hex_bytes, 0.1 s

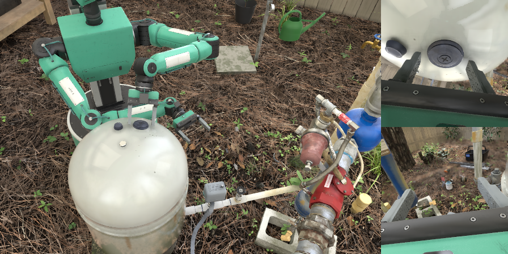R 77 1075 905, 64 7 -76, -77 1 -64, 110. L -155 882 797, -7 78 -62, 98 17 10, 79. Camera 1731, 3 75 66, 100 -4 0

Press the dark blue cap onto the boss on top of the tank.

8008008008008008000008057FF80B800800800494
